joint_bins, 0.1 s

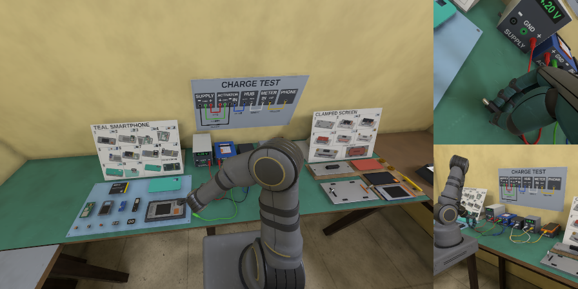R joints 6 25 52 139 -92 49 136, 353 179 25, 0 0 -100, 97 -26 0, 6, tips 13 30 104, 21 48 105, 6 48 105. Torso joints 513. Base. Head -6 44. Camera 21 151 690, 72 -7 -70, -10 -99 0

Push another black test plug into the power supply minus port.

129 126 130 121 142 134 122 0 128 128 128 128 128 128 128 128 128 128 128 128 128 128 128
